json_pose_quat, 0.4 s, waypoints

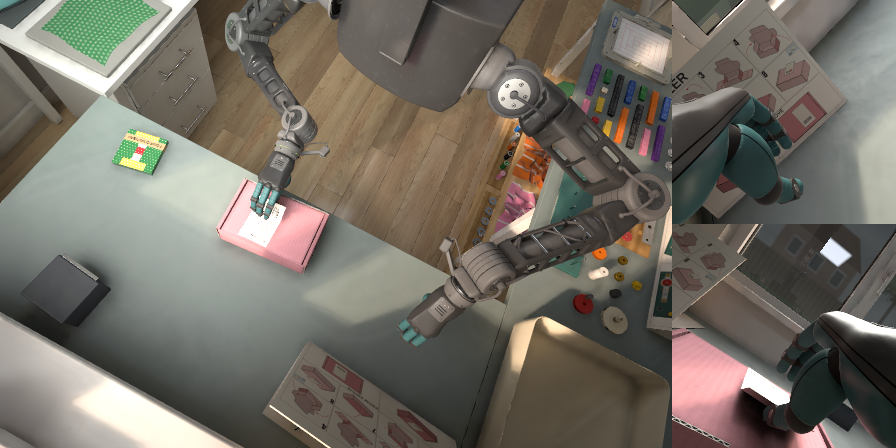R 449 -79 887, 64 10 -76, 75 13 65, 38, tips 15 18 124, 21 72 126, 4 70 125, -12 68 122. L 502 337 953, 6 0 -100, -97 22 -6, 36, tips 15 -21 125, 21 -72 125, 4 -72 126, -13 -73 122. Base. Camera 739 161 1814, -36 -8 -93, -53 84 13
{"right": {"position": [0.449, -0.079, 0.887], "rotation": [0.227, 0.604, 0.717, 0.263], "gripper": 0.038, "thumb": [0.015, 0.018, 0.124], "index": [0.021, 0.072, 0.126], "middle": [0.004, 0.070, 0.125], "ring": [-0.012, 0.068, 0.122]}, "left": {"position": [0.502, 0.337, 0.953], "rotation": [0.021, -0.626, 0.779, -0.020], "gripper": 0.036, "thumb": [0.015, -0.021, 0.125], "index": [0.021, -0.072, 0.125], "middle": [0.004, -0.072, 0.126], "ring": [-0.013, -0.073, 0.122]}, "base": [0.000, 0.000, 0.000]}

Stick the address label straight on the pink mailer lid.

{"right": {"position": [0.457, -0.077, 0.884], "rotation": [0.135, 0.631, 0.748, 0.156], "gripper": 0.048, "thumb": [0.014, 0.012, 0.123], "index": [0.021, 0.073, 0.126], "middle": [0.004, 0.073, 0.125], "ring": [-0.012, 0.074, 0.121]}}
